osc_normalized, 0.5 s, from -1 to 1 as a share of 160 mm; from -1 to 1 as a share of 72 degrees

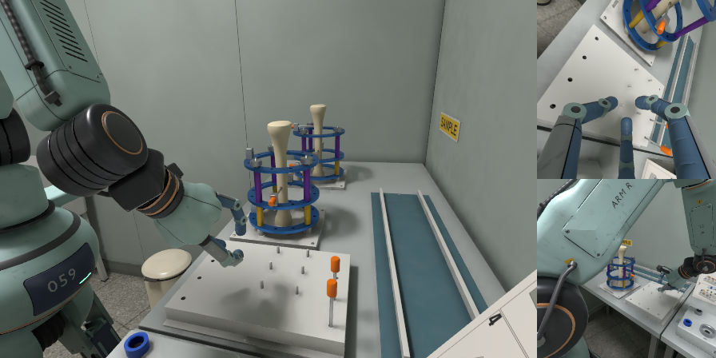R 482 9 98, 25 60 -76, 96 -3 29, 30, tips 0 -23 147, 20 12 147, -20 12 147. Base. Camera 675 -369 349, -29 90 -33, 96 29 -6

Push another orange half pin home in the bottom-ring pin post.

[0.659, 0.037, 0.022, -0.346, 0.094, 0.085, 0.58, 0.000, 0.000, 0.000, 0.000, 0.000, 0.000, 0.000, 0.000, 0.000, 0.000, 0.000, 0.000]
